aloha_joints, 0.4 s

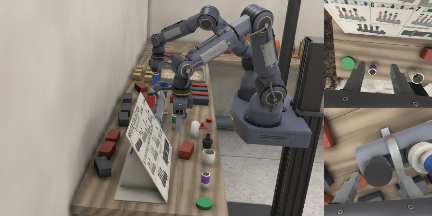R joints -27 58 -61 78 33 62 164, 559 -277 173, 0 0 -100, 24 97 0, 65. L joints 10 20 -22 92 -12 60 -24, 422 442 247, 0 0 -100, 0 -100 0, 43. Torso joints 563. Base. Camera 415 1753 859, 5 -92 -38, -100 -7 5
[0.166, 0.345, -0.378, 1.601, -0.207, 1.050, -0.426, 0.39, -0.465, 1.019, -1.064, 1.359, 0.575, 1.076, 2.870, 0.59, 0.563, 0.000, 0.000, 0.000]

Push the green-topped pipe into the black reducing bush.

[-0.037, 0.348, -0.343, 1.799, -0.275, 0.928, -0.128, 0.39, -0.475, 0.884, -0.980, 1.451, 0.418, 1.028, 2.386, 0.59, 0.563, 0.000, 0.000, 0.000]
